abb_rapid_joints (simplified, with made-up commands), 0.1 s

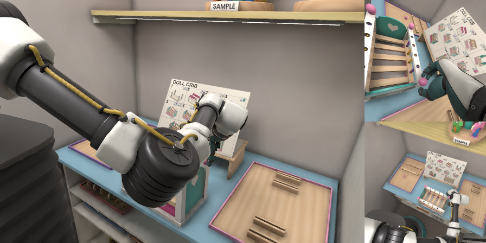R joints 1 57 95 79 -64 -39, 425 -446 178, 0 -1 -100, 79 62 -1, 29, tips 14 24 124, 24 69 125, 6 69 125, -10 40 66, -22 39 59. Torso joints 440. Base. Camera -224 -593 601, 86 32 -40, 36 -93 3
MoveAbsJ [1.0,56.9,94.9,78.8,-63.7,-38.6], v10, fine, tool0;
g_MoveTo 29.4;
Set_thumb [14.4,24.4,124.4];
Set_index [23.7,68.7,125.2];
Set_middle [5.8,68.8,125.3];
Set_ring [-9.8,40.2,65.9];
Set_little [-21.6,39.4,59.4];
Set_torso [440.3];
Set_base [0.0,0.0,0.0];

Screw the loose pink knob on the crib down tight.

MoveAbsJ [15.0,50.1,81.9,82.7,-85.7,-67.5], v600, fine, tool0;
g_MoveTo 28.9;
Set_thumb [14.4,25.1,124.3];
Set_middle [5.8,68.0,125.3];
Set_ring [-9.8,39.7,65.2];
Set_little [-20.9,39.2,58.6];
Set_base [0.0,0.1,0.0];
